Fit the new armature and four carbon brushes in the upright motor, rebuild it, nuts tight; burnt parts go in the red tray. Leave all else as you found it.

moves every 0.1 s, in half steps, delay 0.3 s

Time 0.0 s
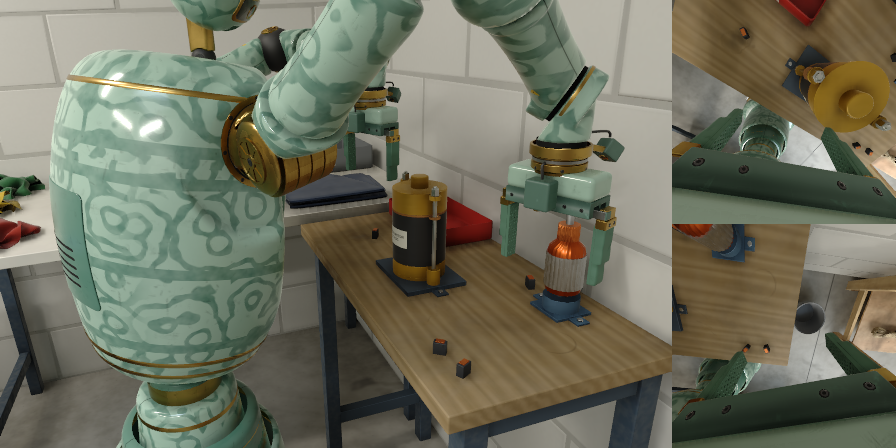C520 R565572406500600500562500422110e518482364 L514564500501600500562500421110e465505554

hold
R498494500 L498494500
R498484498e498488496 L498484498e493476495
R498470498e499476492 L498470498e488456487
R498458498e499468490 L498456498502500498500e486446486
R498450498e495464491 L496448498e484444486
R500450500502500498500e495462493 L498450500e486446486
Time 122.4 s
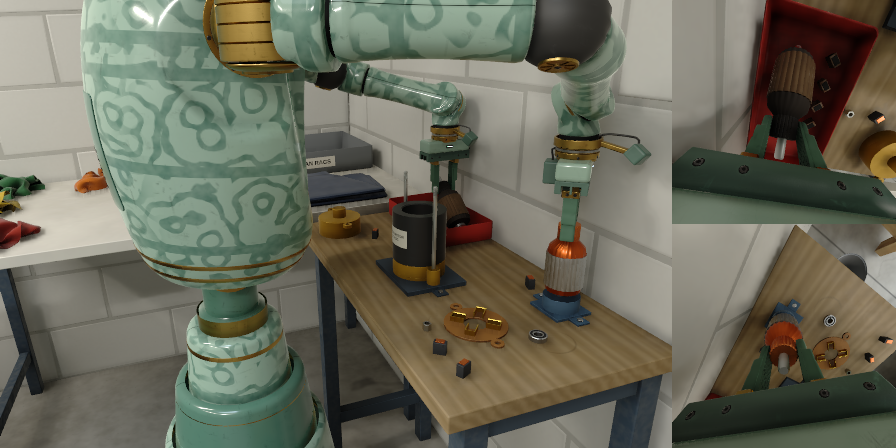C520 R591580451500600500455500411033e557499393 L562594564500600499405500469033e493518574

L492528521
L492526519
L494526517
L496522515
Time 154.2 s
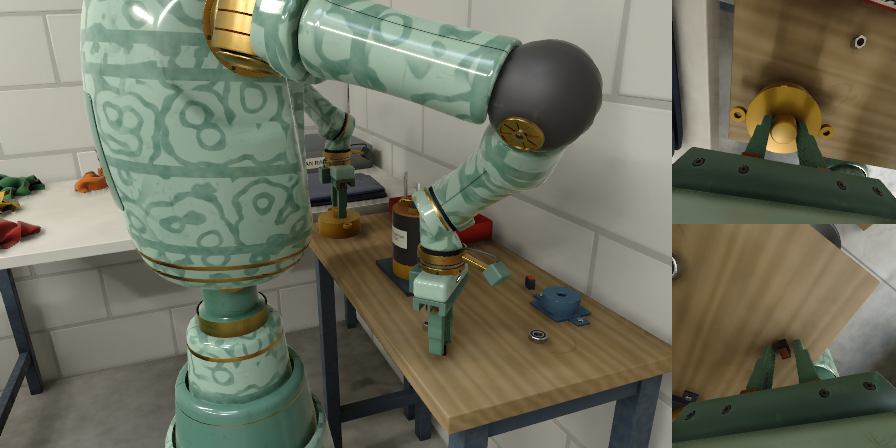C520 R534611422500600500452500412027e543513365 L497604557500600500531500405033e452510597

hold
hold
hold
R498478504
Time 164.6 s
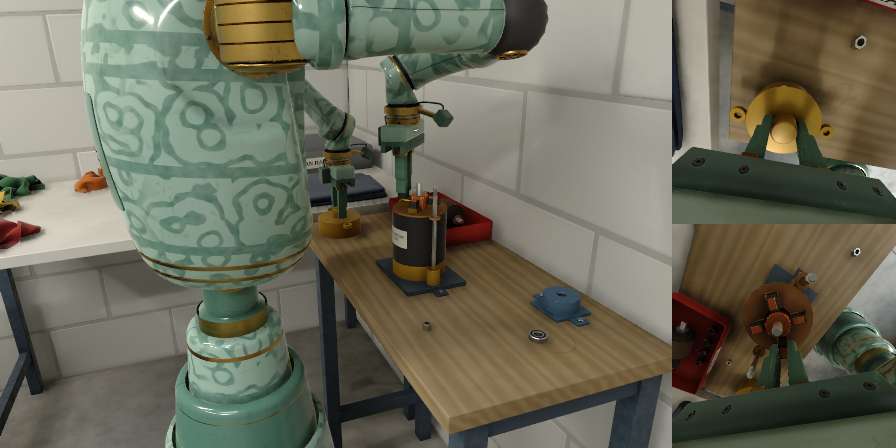C520 R528571494500600500455500411011e555497430 L497604557500600500531500405033e451510597

R510502497
R508506497
R502508498
R500508500
R500510500
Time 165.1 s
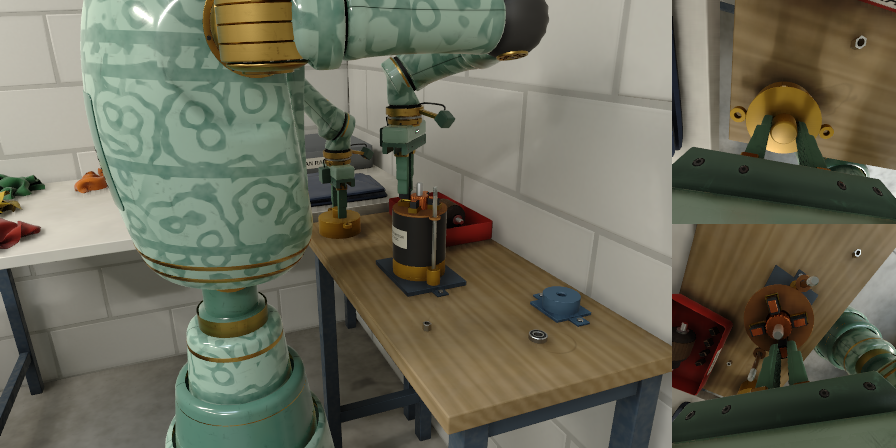C520 R529571494500600500455500411011e555497429 L497604557500600500531500405033e452510597

hold
hold
hold
R500502498
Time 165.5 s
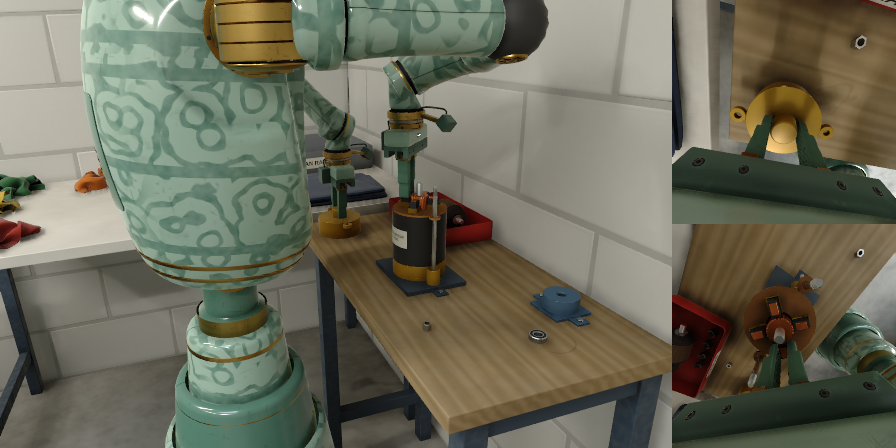C520 R530573494500600500455500411011e555499429 L497604557500600500531500405033e451510597

R500506498
R500508498
R500506500500500498511
hold
R500498498
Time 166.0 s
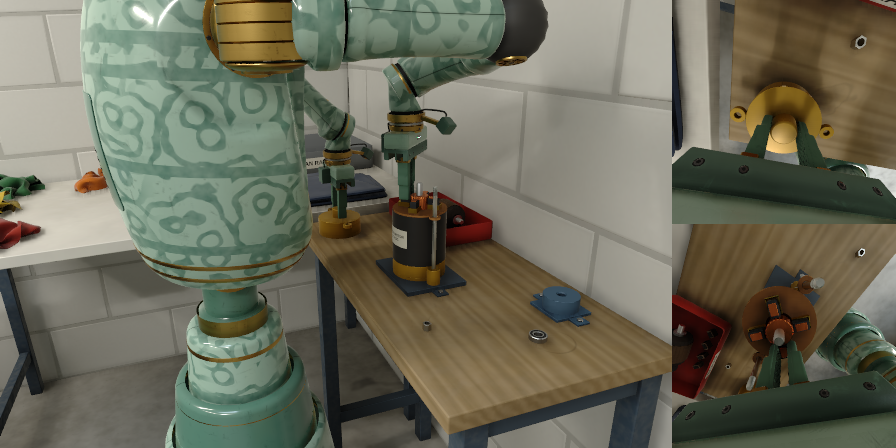C520 R530574494500600500455500411011e555499429 L497604557500600500531500405033e452510597

R500484498
R500468498
R502450496
R509438487
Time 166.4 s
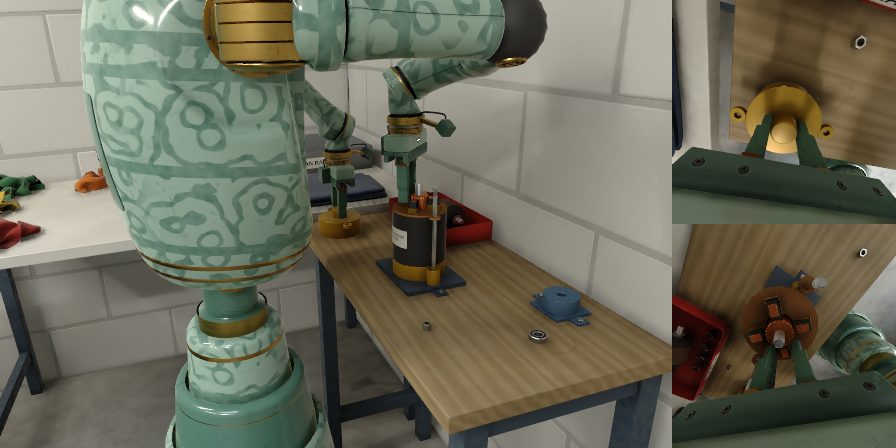C520 R530575494501600500455500411022e555500429 L497604557500600500531500405033e452510597

R524444465500500502500
R541458441500500502506
R551472423
R556488415
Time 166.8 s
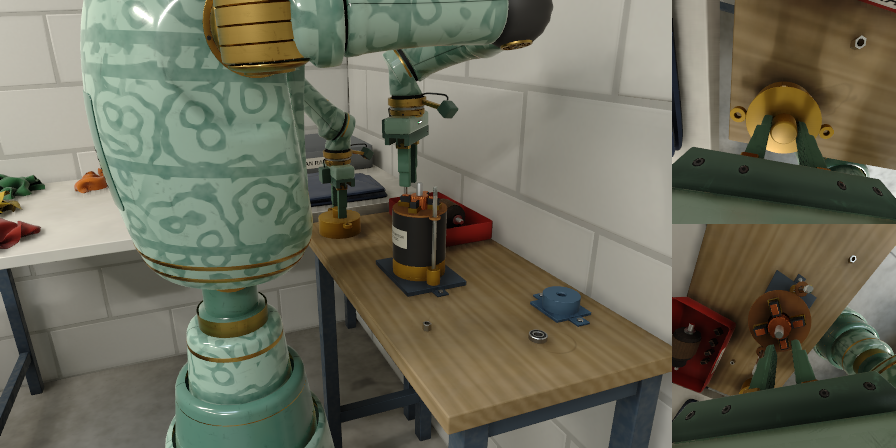C520 R531565492501600500455500411022e556493427 L497604557500600500531500405033e452510597

R556514415
R553536419498500500505
R550552426
R548560430
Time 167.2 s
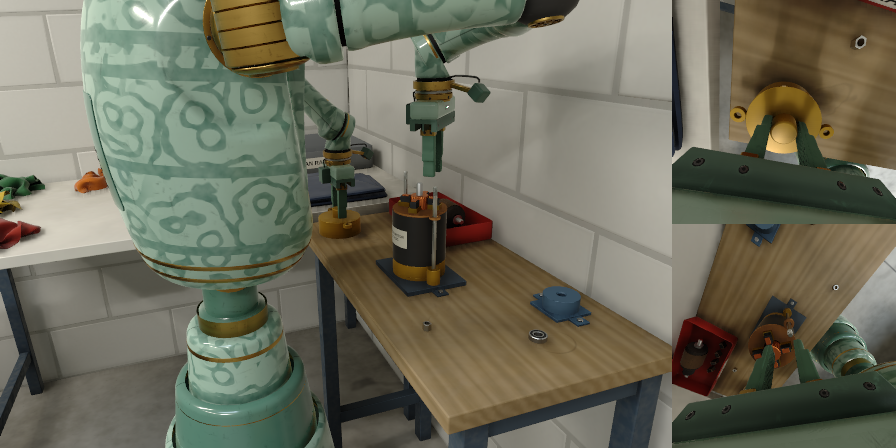C520 R541559477500600501455501411028e558487408 L497604557500600500531500405033e451510597

R546566432
R544566430500500500505
R546566430
R546566432500500498505
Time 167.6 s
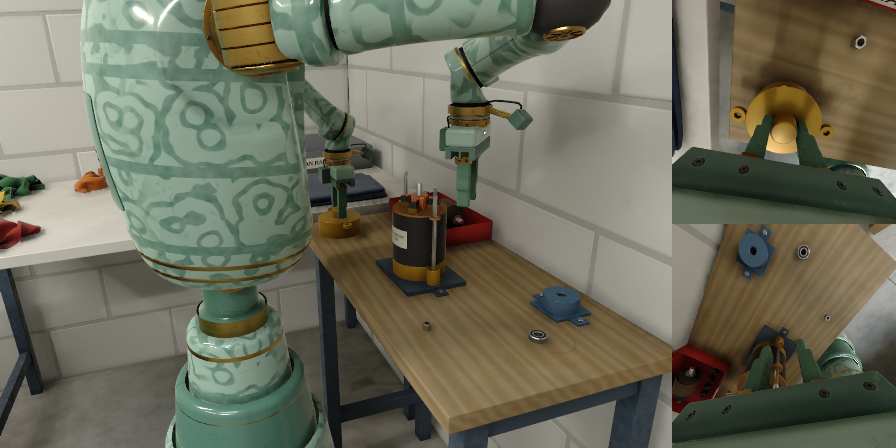C520 R552569461500600500455500411033e557492392 L497604557500600500531500405033e451510597

R546566432
R544564432
R543562434
R537560441
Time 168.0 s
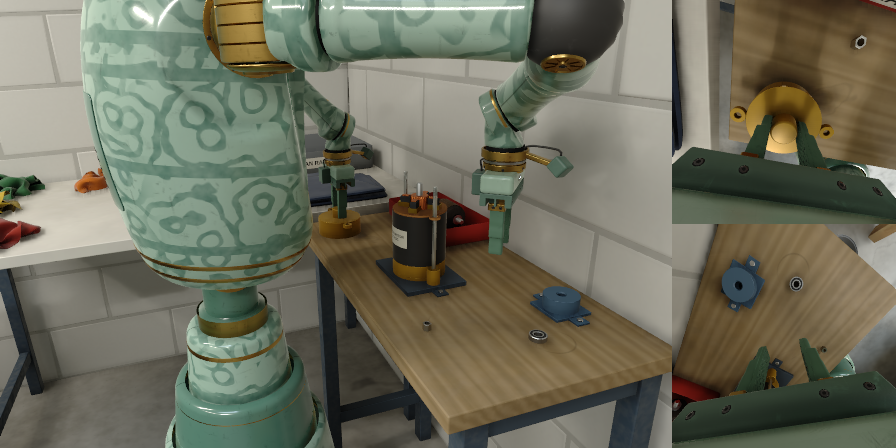C520 R563584446500600500455500411043e554499381 L497604557500600500531500405033e451510597

R526552461
R514542480
R505522493
hold
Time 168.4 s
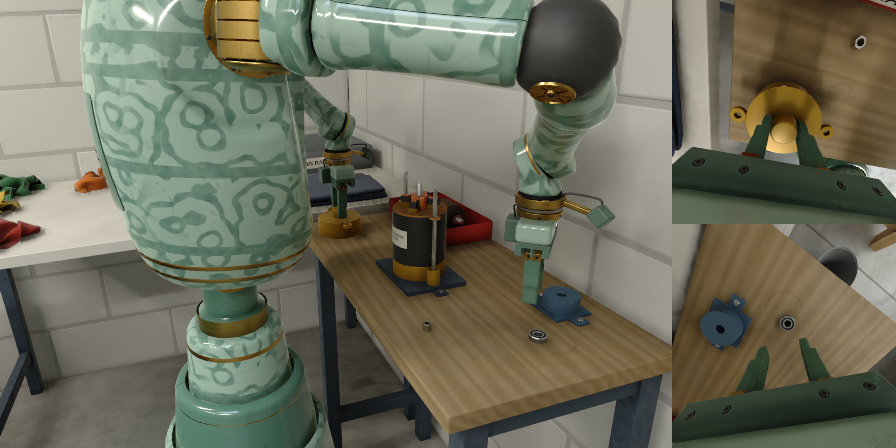C520 R572598432500600500455500411043e550505375 L497604557500600500531500405033e451510597

R498498500500500500500
hold
R500502500
R498516500
R496532498
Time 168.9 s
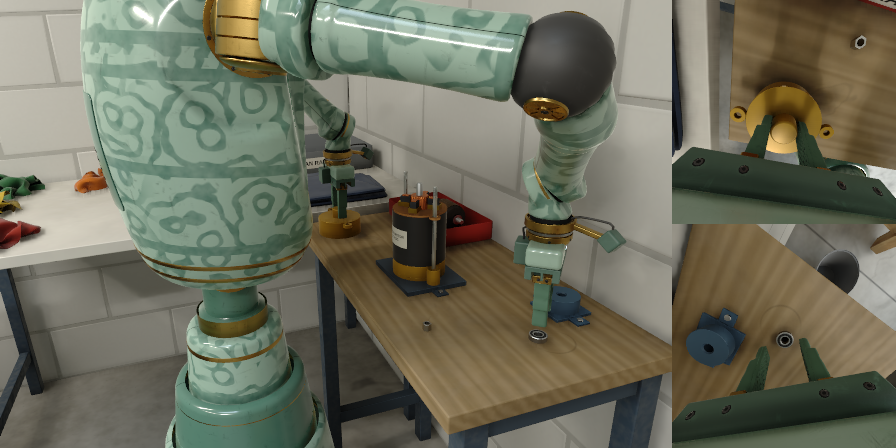C520 R574604429500600500455501411043e550508375 L497604557500600500531500405033e452510597

R496538498
R498536498
R498524500
R500512500
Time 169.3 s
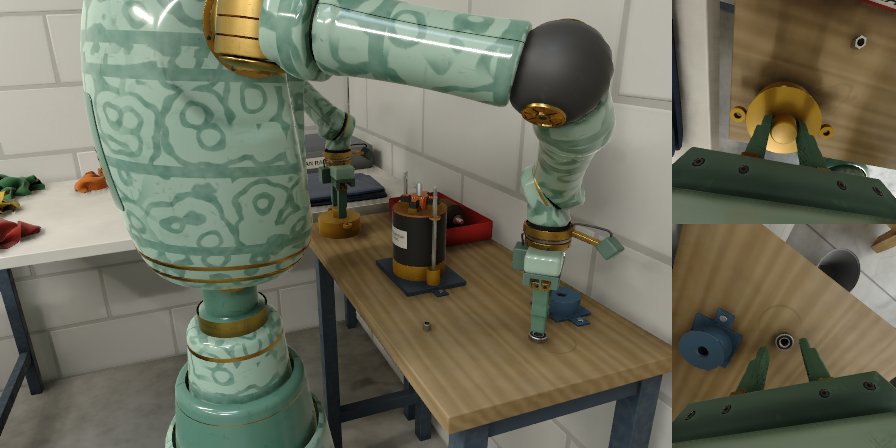C520 R574608430500600500455500411043e550510376 L497604557500600500531500405033e452510597

hold
hold
R498498500500500500460
R500500500500500500460
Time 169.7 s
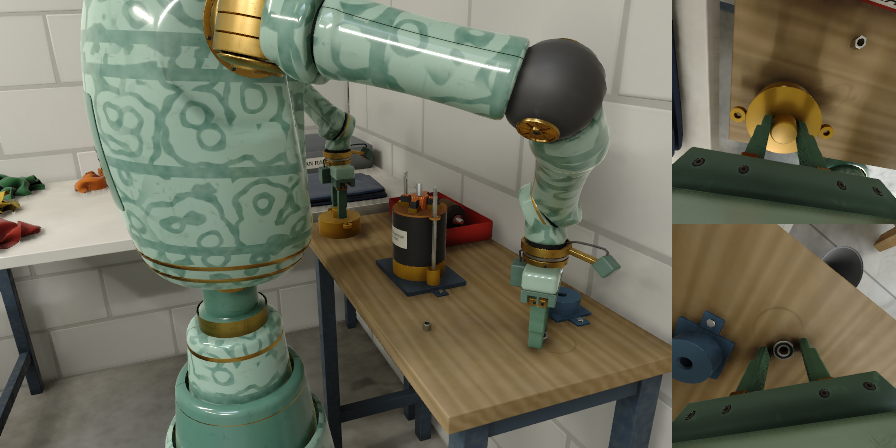C520 R574614429500600500455500411043e550514378 L497604557500600500531500405033e452510597

R500500498500500500471
hold
hold
hold
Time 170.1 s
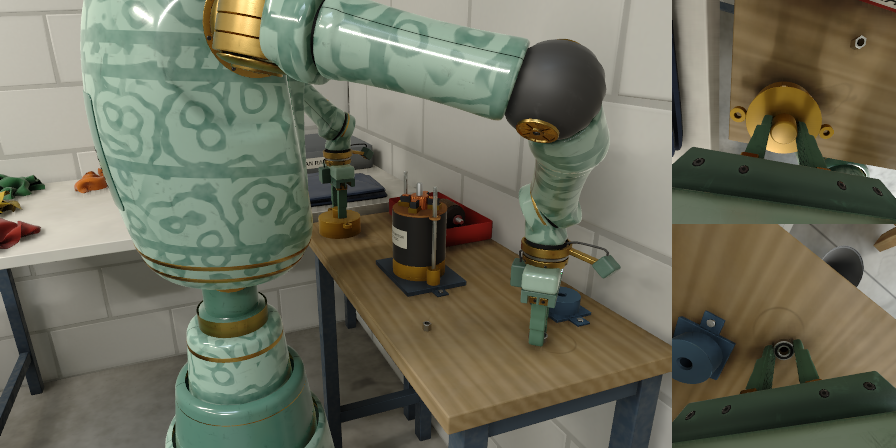C520 R574614430500600500455500411027e550514378 L497604557500600500531500405033e452510597

R498478502
R493456509
R483436528
R471426548
R465424559
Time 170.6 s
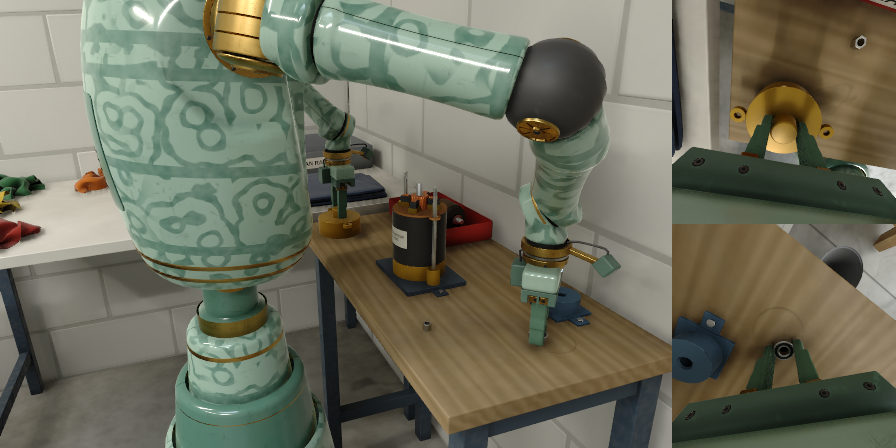C520 R574612430500600500455500411027e550513377 L497604557500600500531500405033e451510597

R459424563
R459426565
R459424565
R459424565
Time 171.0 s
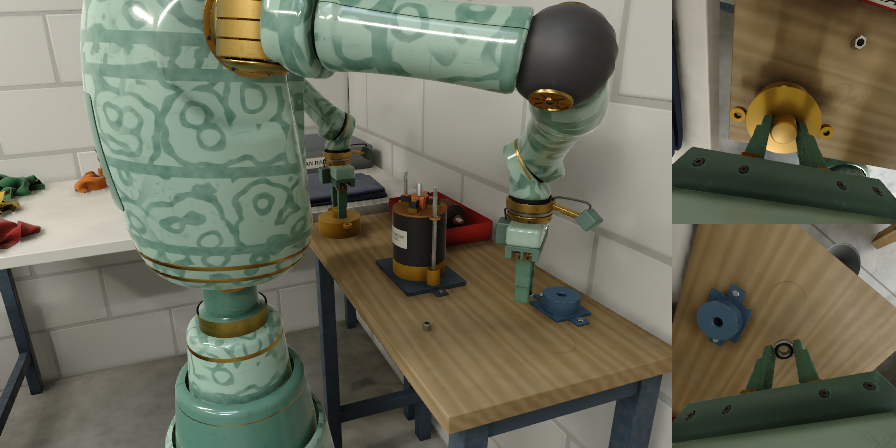C520 R568597438500600500455501411027e552505378 L497604557500600500531500405033e452510597

R459426565500500500500
R459426565
R459426565
R458430568
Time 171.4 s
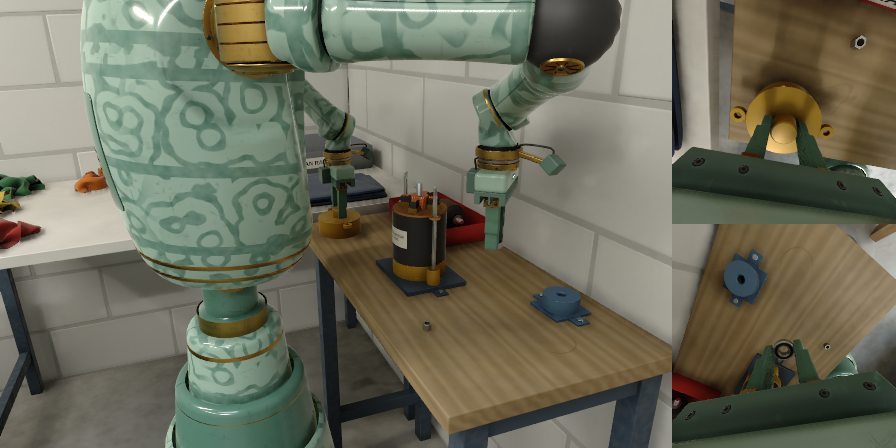C520 R559580452500600500455500411027e555498386 L497604557500600500531500405033e452510597

R454438574
R449456581
R448474585
R451492578
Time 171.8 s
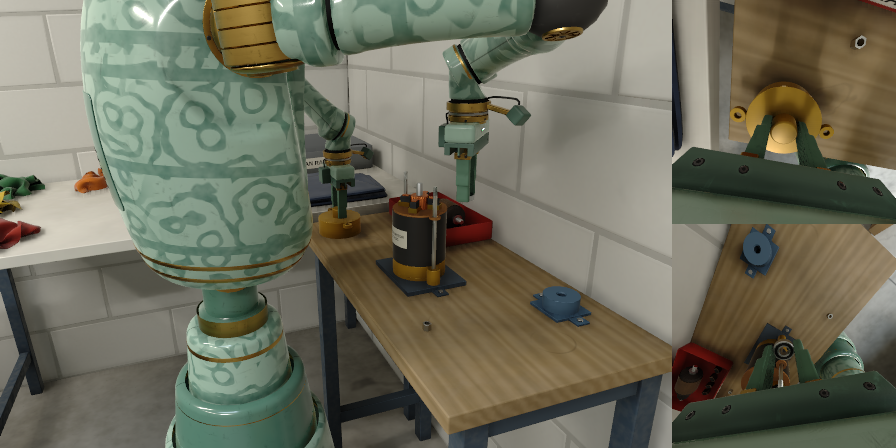C520 R550565467500600500455500411027e557490398 L497604557500600500531500405033e452510597

R458506568
R473520544
R486530520
R497522504
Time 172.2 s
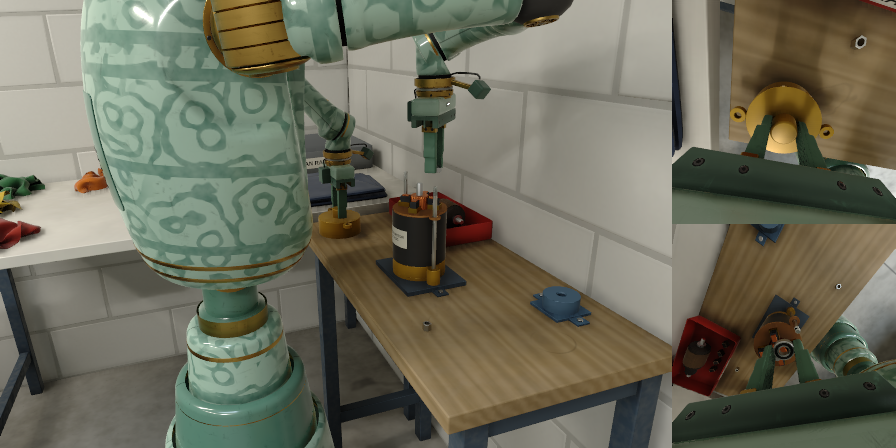C520 R539558484500600499455499411027e557488417 L497604557500600500531500405033e452510597

hold
hold
hold
R496502498
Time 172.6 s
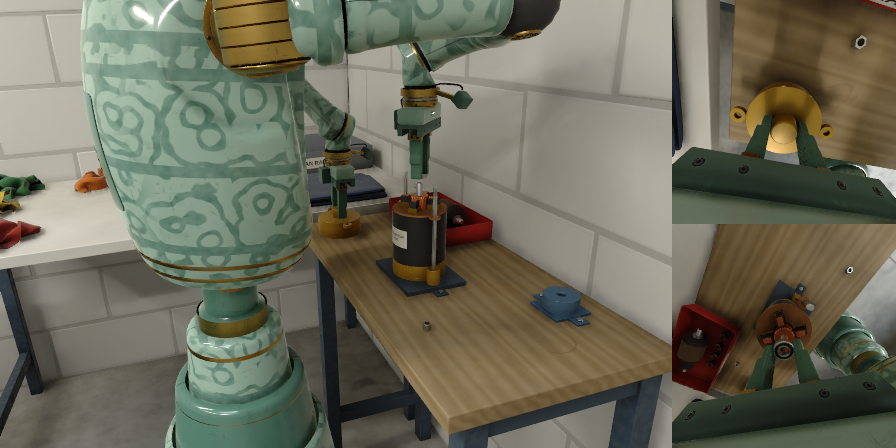C520 R535563491500600500455500411027e556491424 L497604557500600500531500405033e452510597

R496506498
R496508498
R498512498
R500516498
R500516500
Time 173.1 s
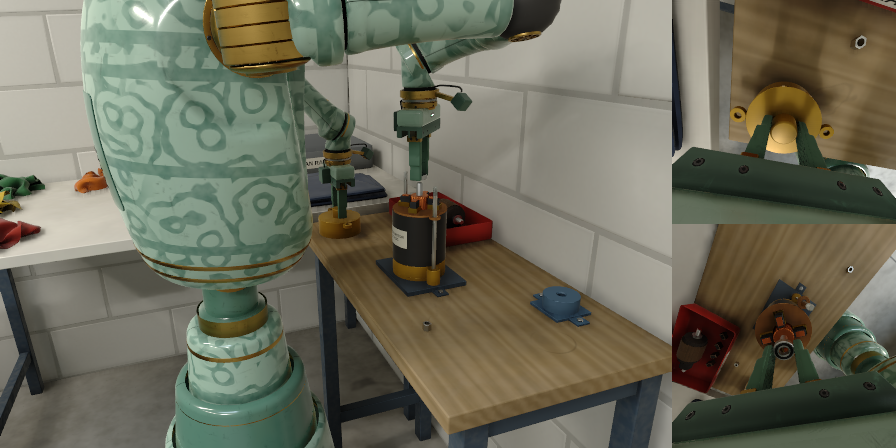C520 R535564491500600500455500411027e556492424 L497604557500600500531500405033e452510597

R498510500
R498506498500500500500
hold
hold
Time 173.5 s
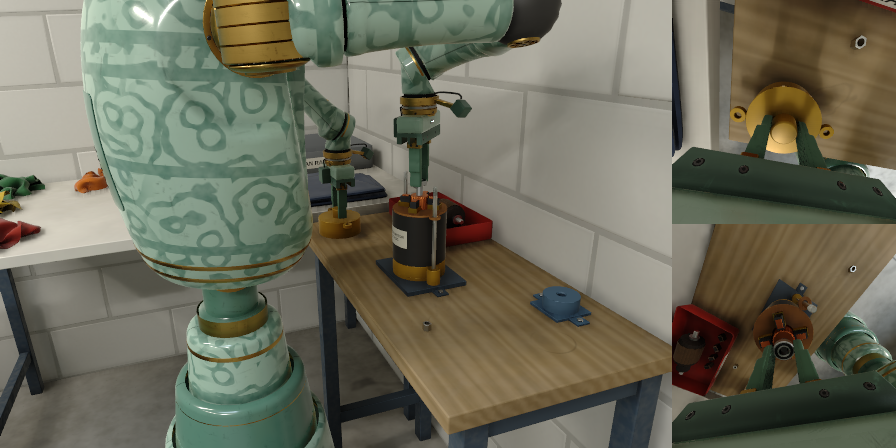C520 R535567491500600500455500411027e556494424 L497604557500600500531500405033e452510597

R498506498500500500510
R498506498500500500509
hold
hold
R500492500
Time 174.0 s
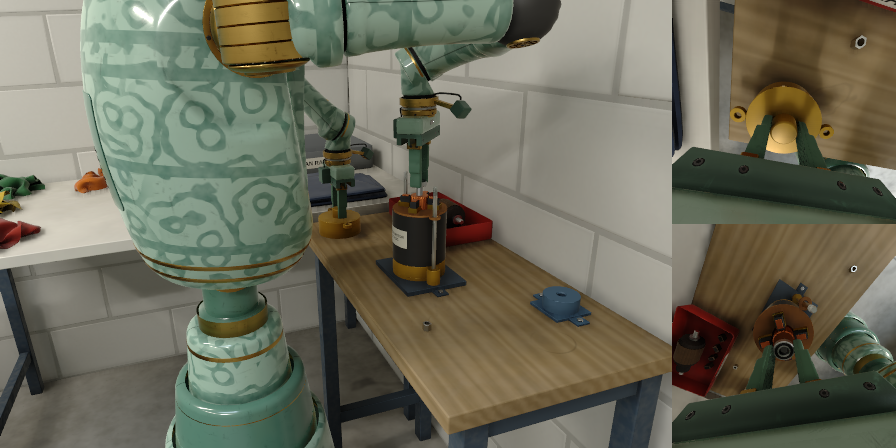C520 R535567490500600500455500411037e556494424 L497604557500600500531500405033e452510597

R500480500
R500476500
R500484500
hold
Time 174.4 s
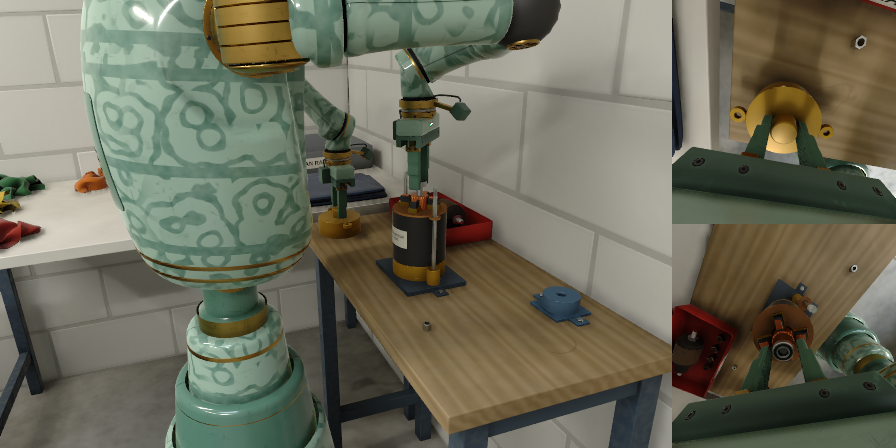C520 R535567491500600500455500411036e556494424 L497604557500600500531500405033e452510597

hold
R500500498500500500478
hold
hold
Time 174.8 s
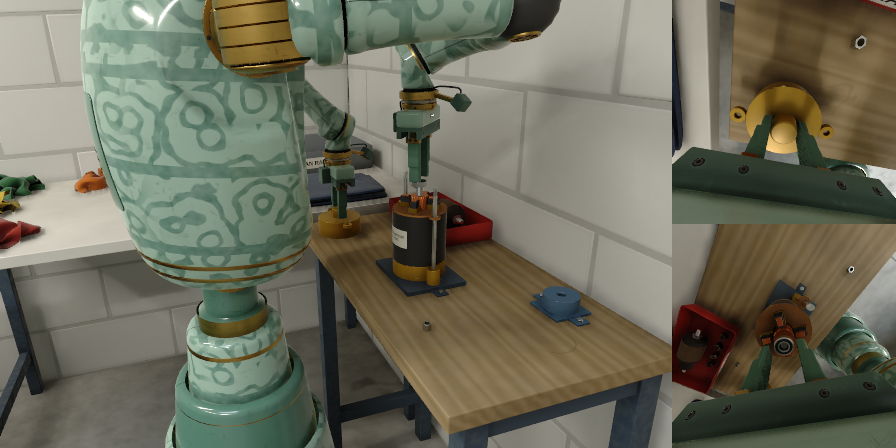C520 R535564491500600500455500411036e556492424 L497604557500600500531500405033e452510597

hold
hold
R500508500
R498516500
R498520498
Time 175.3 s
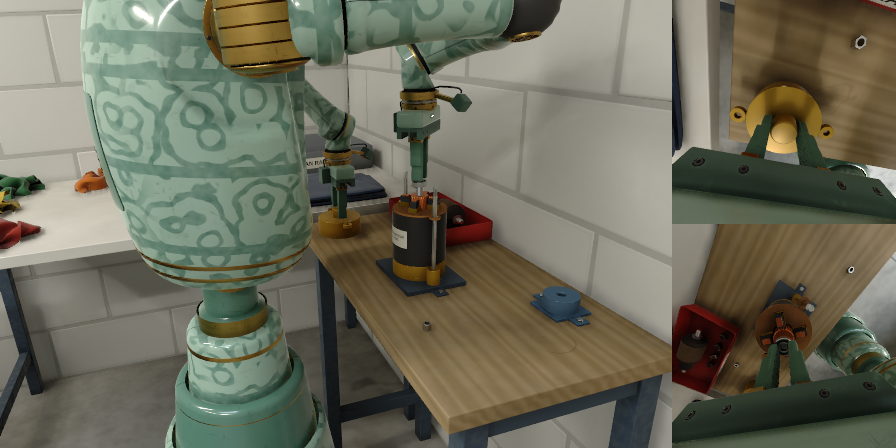C520 R535564491500600500455500411014e556492424 L497604557500600500531500405033e452510597

R498528498
R498530498
R498530498
R498532498
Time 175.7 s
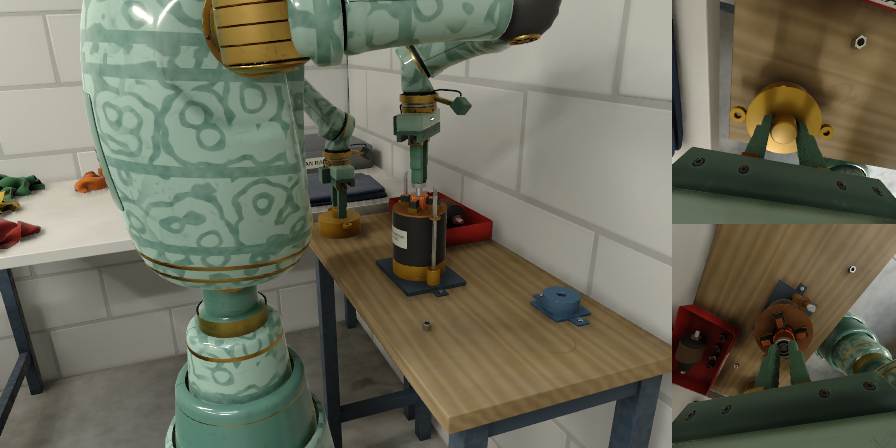C520 R535566491501600500455501411014e556493424 L497604557500600500531500405033e452510597

R498530498
R500528498
hold
hold
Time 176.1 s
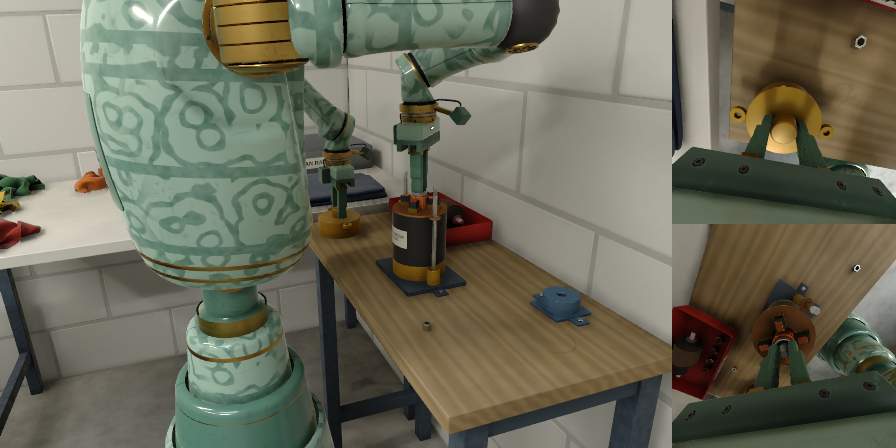C520 R535570491501600500455501411014e556495424 L497604557500600500531500405033e452510597

hold
R500520498
R500512498
R500504498
R500498498500500500512 L500498500
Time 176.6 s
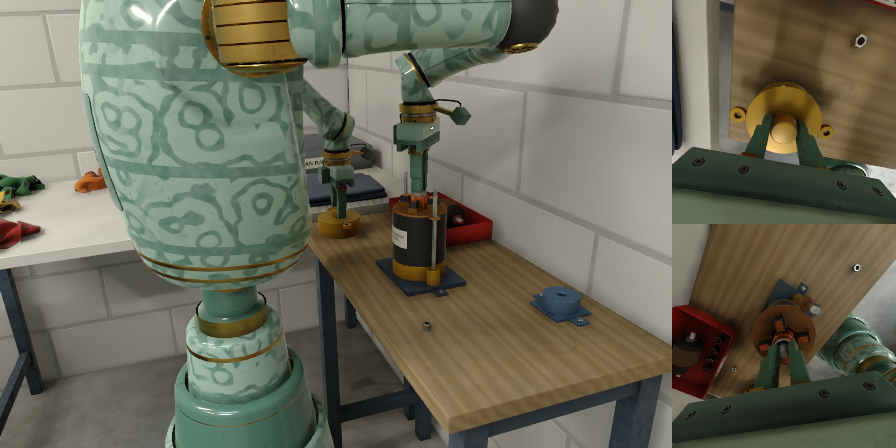C520 R535570491500600500455501411014e556495425 L497604556500600500531500405033e452510597

R498496498
hold
hold
R500496500 L500494500
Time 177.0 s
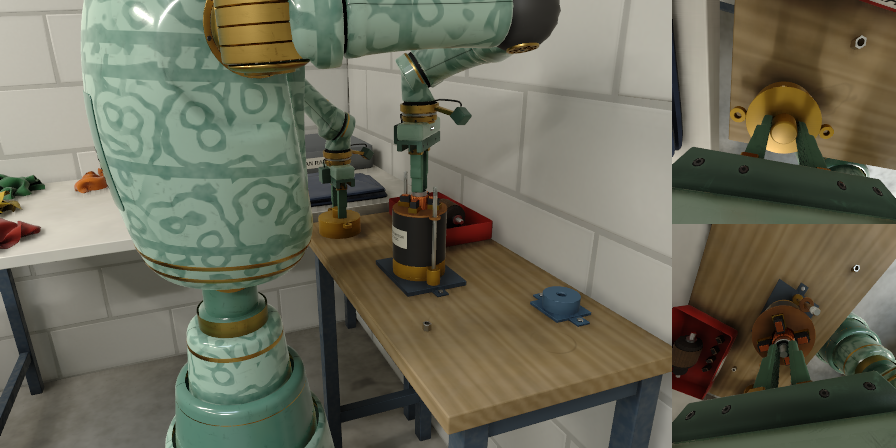C520 R535570491500600500455500411026e556495424 L497604557500600500531500405033e451510597

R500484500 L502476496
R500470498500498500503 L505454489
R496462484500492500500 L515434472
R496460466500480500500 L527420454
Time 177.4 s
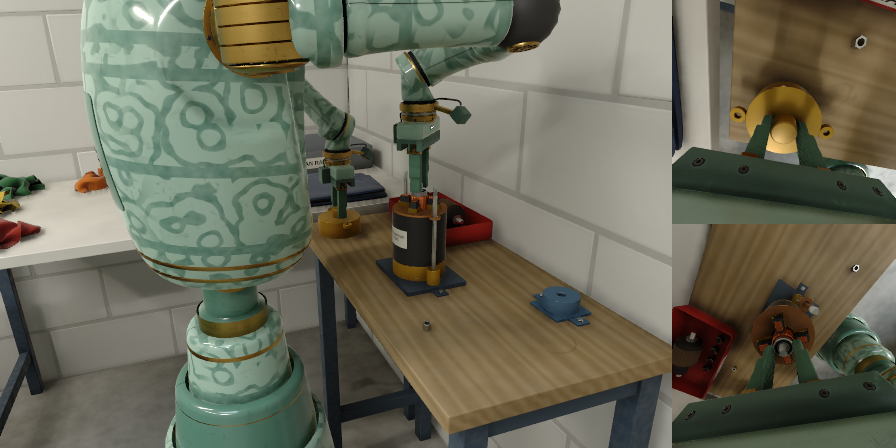C520 R535569491500600500455500411026e556495424 L497604557500600500531500405033e451510597

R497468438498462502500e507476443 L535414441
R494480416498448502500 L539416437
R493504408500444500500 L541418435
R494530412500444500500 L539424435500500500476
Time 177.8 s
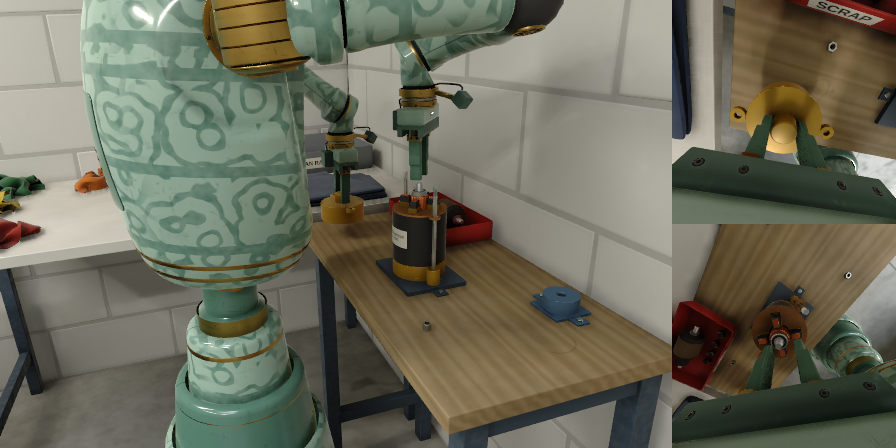C520 R535562487501600500462501408029e557489420 L500591551500600500531500405033e454506597

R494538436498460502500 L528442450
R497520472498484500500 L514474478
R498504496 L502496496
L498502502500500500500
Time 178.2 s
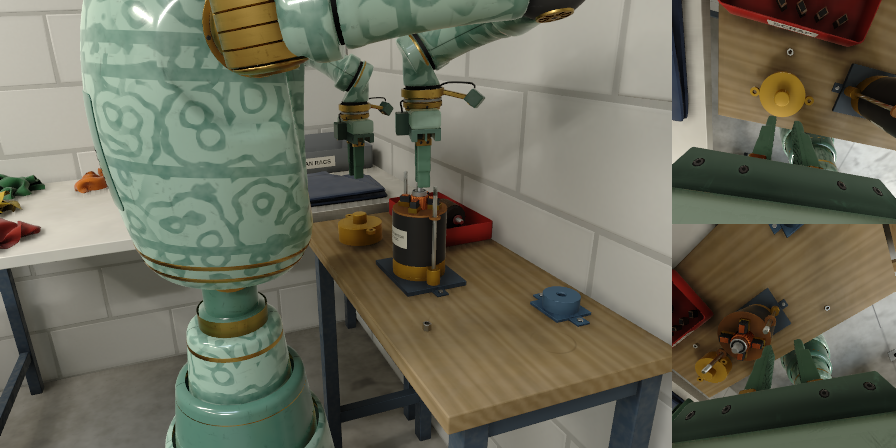C520 R534562469501600501502501400029e558487404 L509573537500600500531500405009e468498594

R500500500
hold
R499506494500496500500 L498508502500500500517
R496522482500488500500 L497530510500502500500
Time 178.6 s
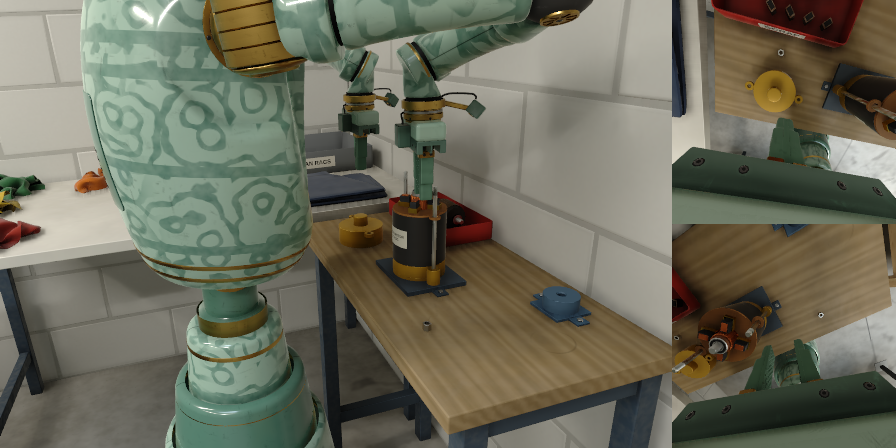C520 R533565466501600500509500400029e558487401 L510570535500600500531500405000e472496593

R496544464500478500500 L496556517500504500540
R496568448500468500500 L497580525500506500531
R496582436500462502500 L497588525500506500514
R496586432500458502500 L496576517500504498500
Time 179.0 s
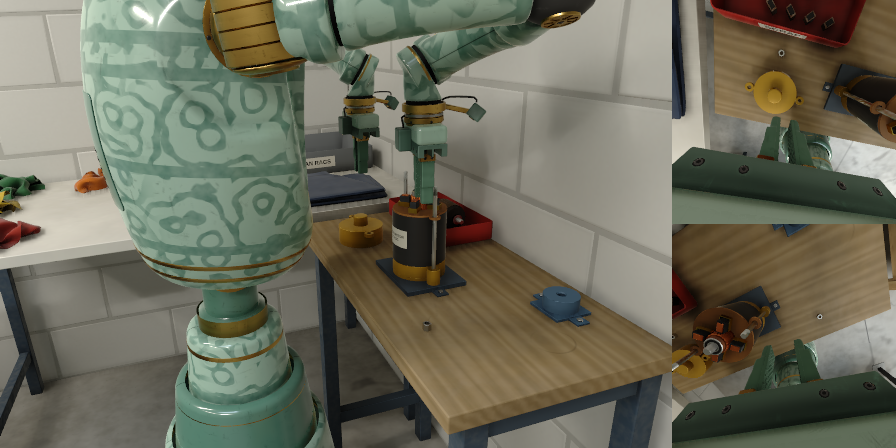C520 R533567464501600500513500401029e558488400 L510573535500600500530500405017e471498593

R494586432500458500500 L497550508500502498500
R494586432498458500500 L498522502
R495578442498464500500e488546465 L500504500
R496562464500478500500e487548471
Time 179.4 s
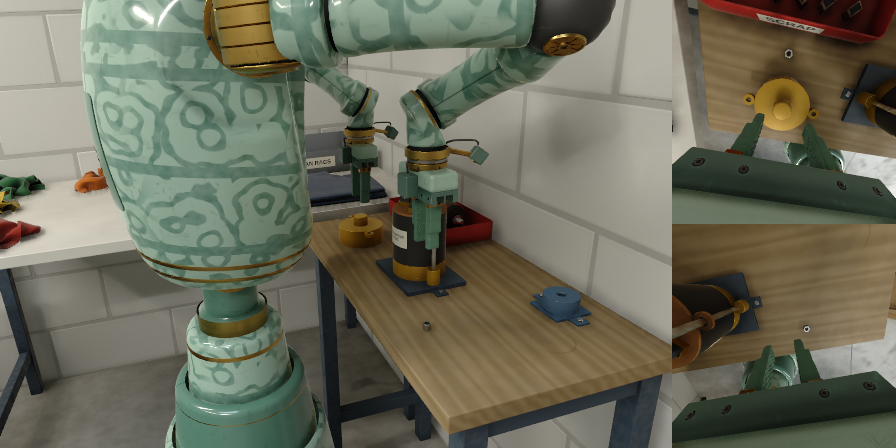C520 R533584451500600501539501408029e557496391 L510590540500600500527500404054e469508593

R498544482500492500500e490538487
R499520494e498514498
Re500502502
hold
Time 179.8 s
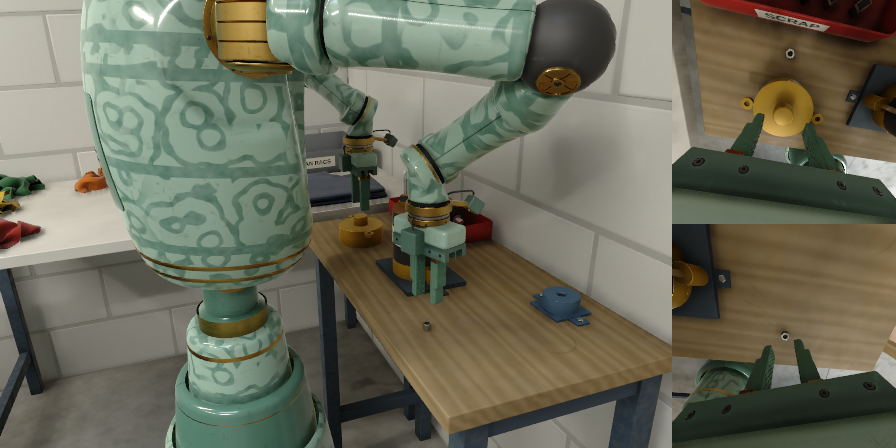C520 R531601439499600500561500421029e554505384 L510593540500600500526500404054e468510592

hold
R500518502 L498520502
R500536504500498498500 L498540502
R500540504 L500546502
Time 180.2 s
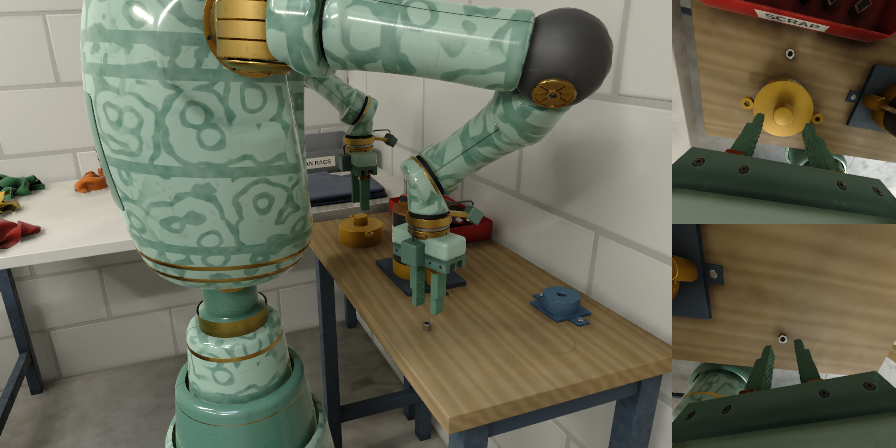C520 R531604439500600500562500421029e554507384 L510593540500600500526500404054e468510592

R500534502500500500500 L500540500
R500524498 L500526500
R498512498 L498512500
hold
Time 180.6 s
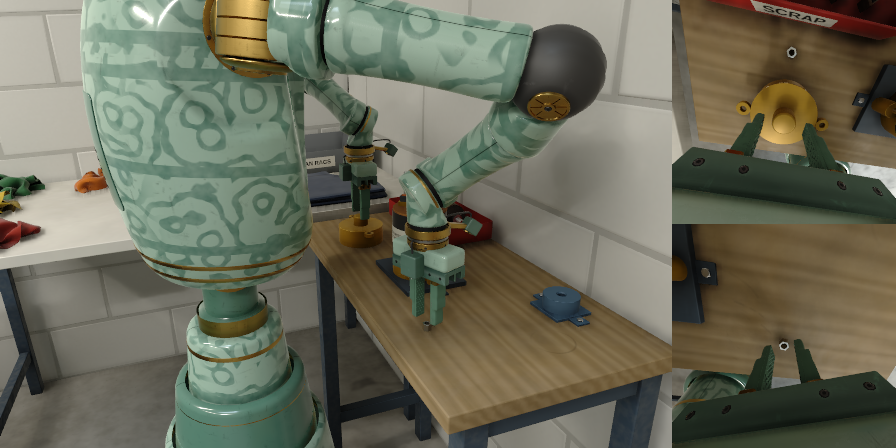C520 R532610439500600500562500422029e554511386 L510600541500600500526500404054e469513591

hold
R500500500 L500500500
R500500500500500500471 L500500500500500500460
L500500498500500500460
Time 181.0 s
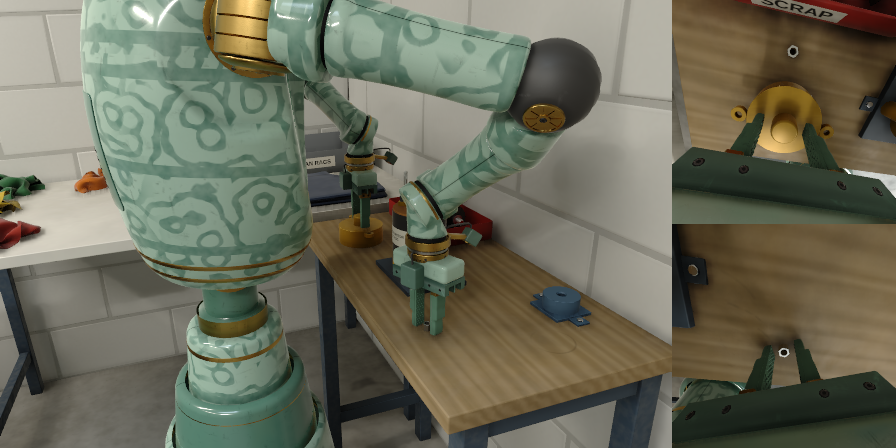C520 R532613439500600500562500421029e553514387 L510604541500600500526500404054e469516591

L500498498500500500460
L500498500500500500490
L500498500500502500490
L500498500500502500490
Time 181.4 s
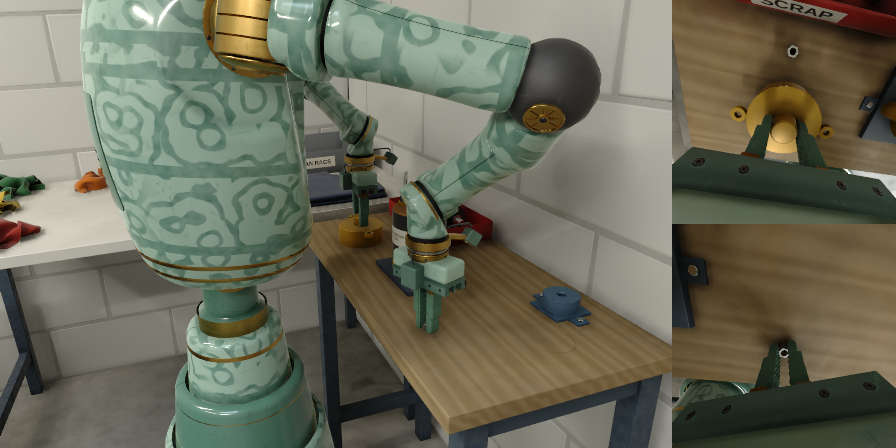C520 R532614439500600500562500421012e553514387 L510604541500600500526500404033e469516591

L500498500500500500500
hold
hold
hold
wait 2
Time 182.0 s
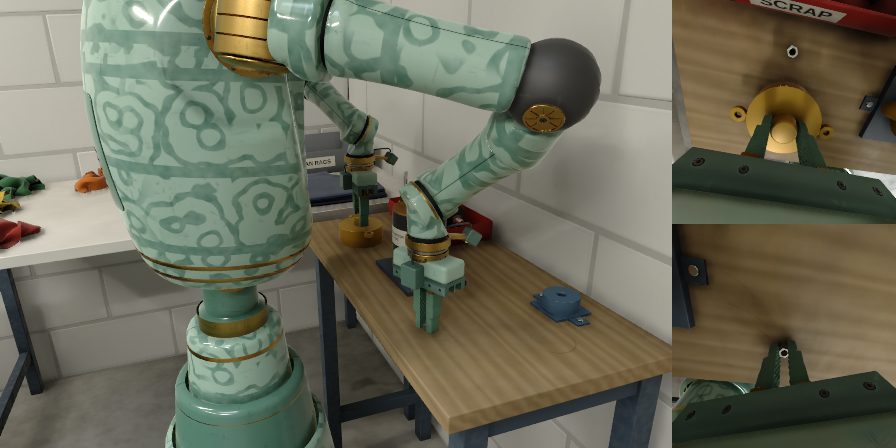C520 R532613439500600500562500421012e553514387 L510604541500600500526500403033e469516591

hold
L498498500
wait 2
L498476498
L501450494
L510426481
L516408468
L523398459500498500500
L525398457
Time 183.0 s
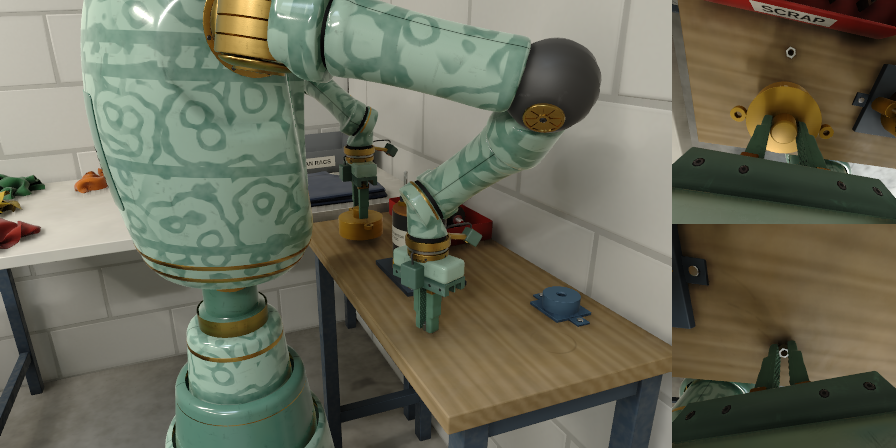C520 R532613439500600500562500421012e553514387 L510597540500600500526500403033e469513592

L525400455
L525400455
L525398455500498500500
L526400451
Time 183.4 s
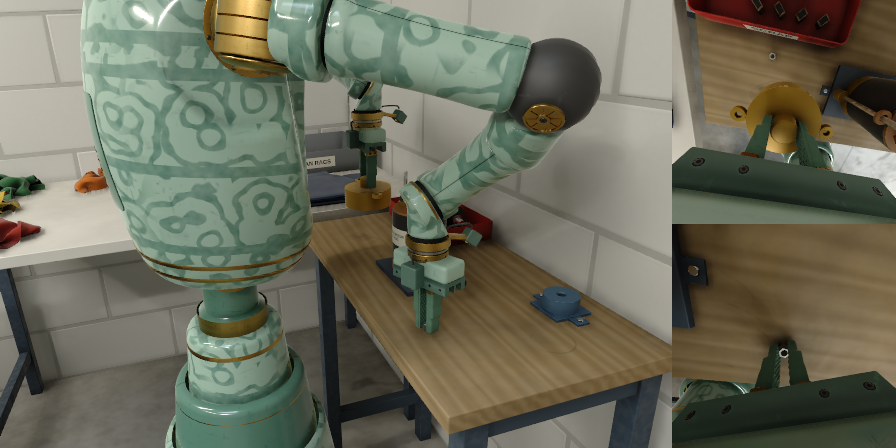C520 R532614439500600500562500421012e553514387 L515576532500600500527500404033e476503590

L533412440
L540428429500498500500
L544454416
L549478407500498498500
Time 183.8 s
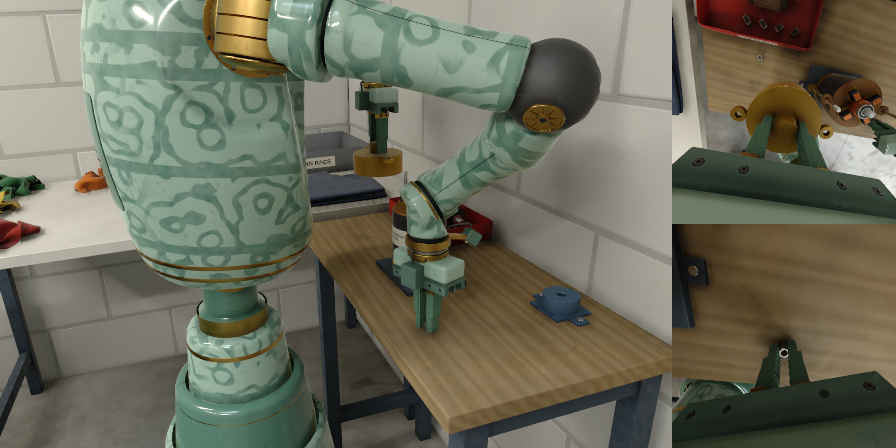C520 R532613439500600500562500421012e553514387 L520555521500600500528500404033e485489585

L549492407500496498500
L544498416
L531510438
L520520461
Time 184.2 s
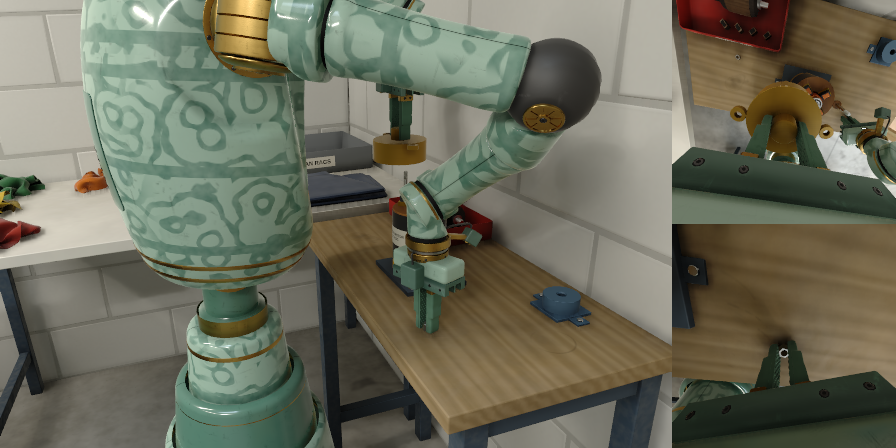C520 R532614439500600500562500421012e553514387 L530547503500600500529500404033e499480569

L510530483
L502534496
L498532502
L498524502
